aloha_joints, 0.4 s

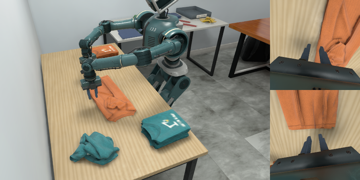R joints 85 19 -90 71 -91 89 -55, 531 -87 854, -7 -1 -100, 95 30 -7, 25. L joints 97 31 -112 66 -77 76 -53, 580 231 860, 0 0 -100, -100 -8 0, 30. Torso joints 332. Base. Camera 710 1276 1619, -29 -77 -57, -93 36 0
[1.699, 0.538, -1.953, 1.157, -1.336, 1.333, -0.922, 0.28, 1.482, 0.330, -1.579, 1.247, -1.590, 1.562, -0.959, 0.23, 0.332, 0.000, 0.000, 0.000]

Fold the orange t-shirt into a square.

[1.710, 0.481, -1.952, 1.194, -1.352, 1.286, -0.582, 0.37, 1.477, 0.424, -1.573, 1.444, -1.635, 1.509, -0.595, 0.37, 0.332, 0.000, 0.000, 0.000]
